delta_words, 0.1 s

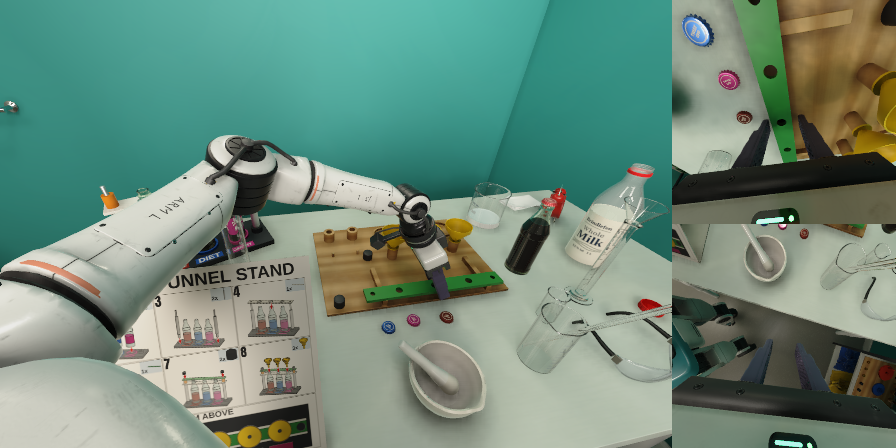R 334 331 49, -6 98 19, 95 0 31, 42. L 241 498 462, 42 91 8, -17 0 99, 53. Base. Head 36 35. Camera 528, 0 57 82, 100 0 0

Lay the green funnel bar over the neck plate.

R right 0 L right 0 tipaway 0 B500500500
